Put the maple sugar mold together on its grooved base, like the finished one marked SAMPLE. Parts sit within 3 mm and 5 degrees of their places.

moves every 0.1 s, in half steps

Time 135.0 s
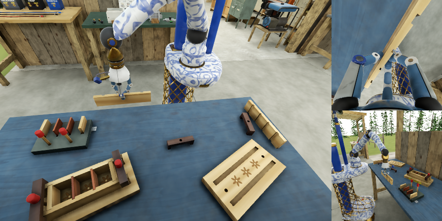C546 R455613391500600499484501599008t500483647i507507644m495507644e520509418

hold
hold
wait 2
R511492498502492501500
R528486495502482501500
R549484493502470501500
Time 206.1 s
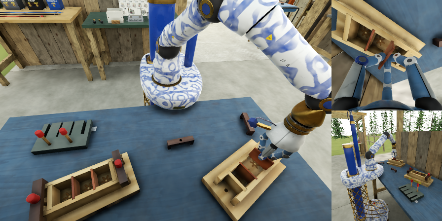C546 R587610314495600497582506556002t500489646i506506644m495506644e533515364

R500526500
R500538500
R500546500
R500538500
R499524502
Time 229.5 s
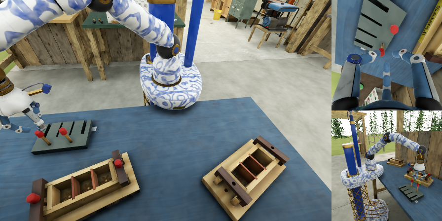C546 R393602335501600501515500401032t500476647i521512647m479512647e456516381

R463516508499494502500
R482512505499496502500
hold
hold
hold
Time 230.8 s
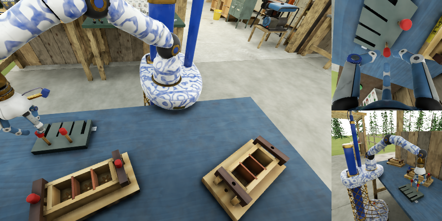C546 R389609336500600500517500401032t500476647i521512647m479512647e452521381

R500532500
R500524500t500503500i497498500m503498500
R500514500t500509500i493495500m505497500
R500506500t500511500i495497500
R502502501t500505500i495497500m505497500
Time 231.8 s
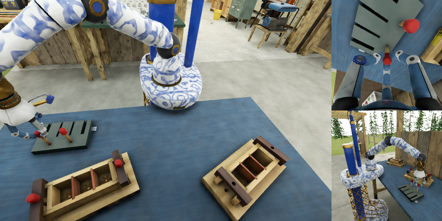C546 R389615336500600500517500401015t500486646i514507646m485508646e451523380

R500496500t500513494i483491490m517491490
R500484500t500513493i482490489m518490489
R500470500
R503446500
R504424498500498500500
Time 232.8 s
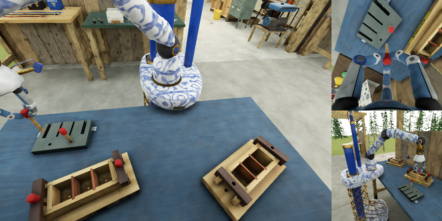C546 R401582333500600499534500406015t500486646i514507646m486508646e462508385

R610468472500452500500
R618486471500450500500
R620496472503450500500
R618500471503450500500
R617500472501450498500
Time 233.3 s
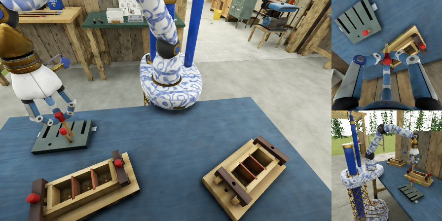C546 R433578325498600500573501432015t500486646i514507646m486508646e478497390

R620498472501448498500
R618498471501448498500
R618500471501450498500
R617500472501450498500
R617500472501450498500
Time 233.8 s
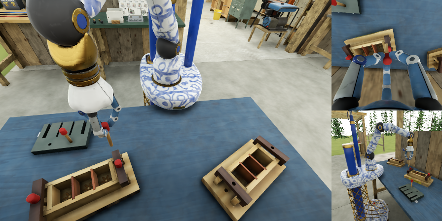C546 R466578317499600500597501476015t500486646i514507646m486508646e489493391

R617500472501450498500
R618500471501450498500
R618500471498450499500
R617500472498450499500i481490488m518489488
R617498472501450498500
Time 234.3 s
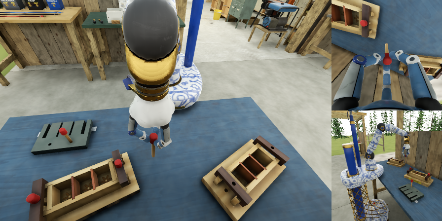C546 R499578308498600500597502524015t500486646i514507646m486508646e496494386

R617500472501450498500m518489489
R617500472498448499500t500514493
R617500472500448500500
R617500472501450498500
R617500472500450497500
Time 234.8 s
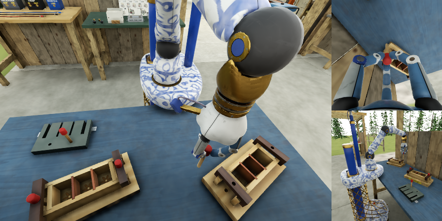C546 R531578300498600501574501568014t500486646i514507646m485508646e504501374

R614502473498452499500
R599508477498458499500
R580518480500466500500
R550530488498478499500
R525538496498490499500
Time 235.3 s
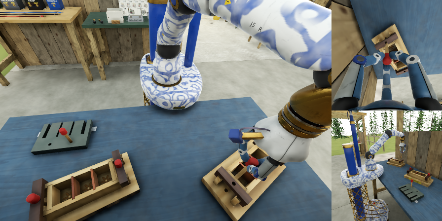C546 R556582294498600501545500589014t500486646i514507646m485508646e515511363

R506534499498496499500
R501528498
R500514500
hold
hold
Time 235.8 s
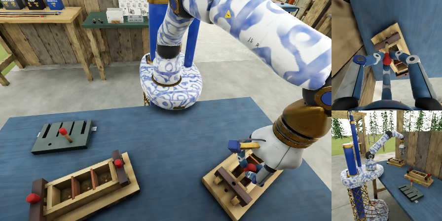C546 R557588294498600500543501590014t500486646i514507646m485508646e515513361

hold
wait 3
R498508499
R498518499
R498522499
R500522500
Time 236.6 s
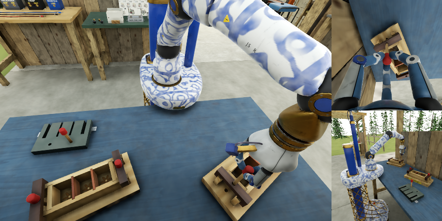C546 R557592294498600500543501590014t500486646i514507646m485508646e515513361

R500532500
R500542500
R499550502
R497550500500500500500
R498540499
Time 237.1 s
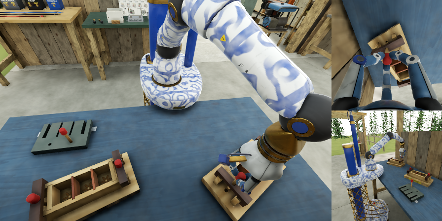C546 R556604294498600501543500590014t500486646i514507646m485508646e515517358

R500526500
R499512502
R499504502
R500500500
hold
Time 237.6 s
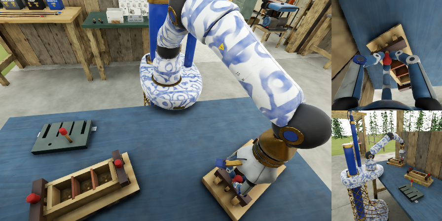C546 R556607294498600500543500590014t500486646i514507646m485508646e515518357

hold
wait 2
R502506501
R502514501
R500518500
R500516500
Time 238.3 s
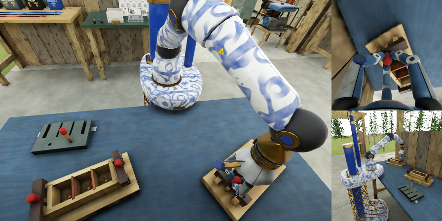C546 R557610294498600501543500590014t500486646i514507646m485508646e515519357

R500514500
R500512500
R500508500
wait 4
R500502500t500507497i490494495m509494495
Rt500501500i499500500m501500500
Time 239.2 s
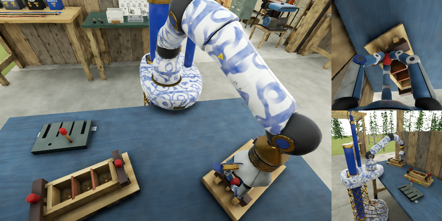C546 R557613294498600500543500590016t500485646i514507646m485508646e516520356

R500502500t500499500i501500500m499500500
Rt500498500i501501500m499501500
Rt500498499i501501499m499501499
Rt500497500i502501500m498501500
Rt500497500i503502500m497502500
R500498500
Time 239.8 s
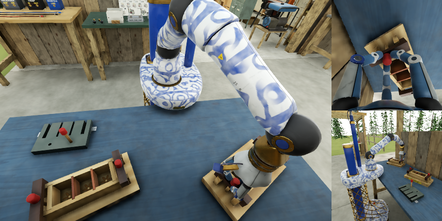C546 R557613294498600500543500590023t500481646i517509646m482510646e516520356

R500486500t500494500i506504500m495503500
R497470500t500494500
R493456503500502500500
R484446506500508500500
R458450512500518500500
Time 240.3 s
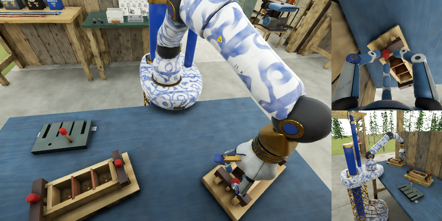C546 R554603295498600500547501588035t500475646i522513646m477513646e514516359

R430462519500526500500t500501500i499500500m501500500
R406476527500536500500t500503499i496498499m504498499
R391486533500542500500t500501500i499500500m501500500
R385494534503544500500t500502499i497498499m503498499
R384498533503544500500t500498501i501501501m499501501
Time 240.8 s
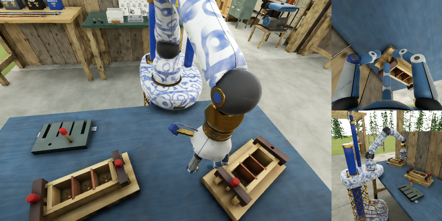C546 R526598303499600500576501565030t500477646i520512646m480512646e502503371

R384500533502544501500t500499501
R385498534502544501500m499501501
R385498534500544500500
R384500533500544500500
R384500533502544501500
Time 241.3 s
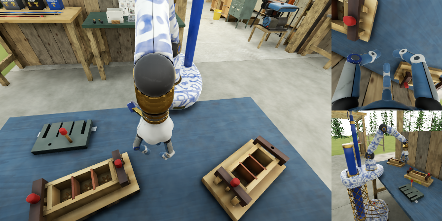C546 R494598313500600500596500527033t500476647i521512647m479512647e493496383

R384500533502544501500
R385500534502544501500
R385500534502544501500
R385500534499546502500
R385500534499544502500
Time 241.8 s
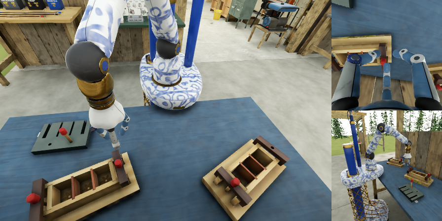C546 R462598323500600500599500484033t500476647i521512647m479513647e486495389

R385502534500544500500
R384504533502544501500
R385504534502544501500
R385506534500544500500
R388508534499544502500e450522499
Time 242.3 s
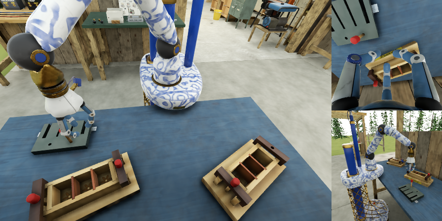C546 R430599333501600500583499444033t500476647i521512647m479513647e475498389

R392510532500542503500
R407514528499536502500
R426516521500528500500
R452516515502518501500
R474516506499510502500
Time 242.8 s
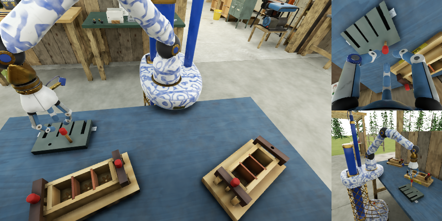C546 R409604339501600501565500424033t500476647i521512647m479513647e463505388

R490510503499504502500
hold
R500498500
hold
R500500500
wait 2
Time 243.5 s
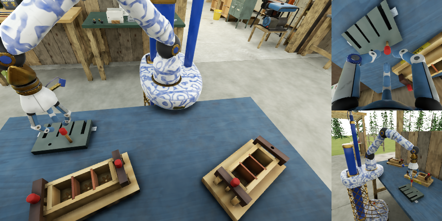C546 R409604339500600500564500423033t500476647i521512647m479513647e463506388

R500510500
R503522500
R503534500
R500538500
R500532500
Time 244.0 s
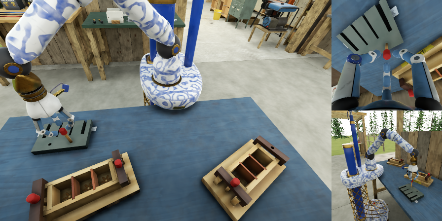C546 R409611339500600500564500423033t500476647i521512647m479513647e461508386

R500524500t500503500i497498500m502498500
R500514500t500509500i493495500m507495500
R500506500t500503499i498498499m502499499
Rt500507497i491495496m509495496
Rt500504500i496498500m503498500
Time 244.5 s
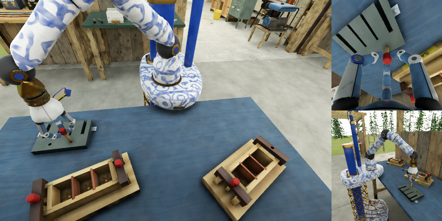C546 R409615339500600500564500423021t500482646i516509646m484509646e460510385

R500500500t500503501i497499501m502499501
Rt500501499i498499499m502499499
Rt500506496i490494493m511494493
Rt500512492i483490488m518490488
R500498500
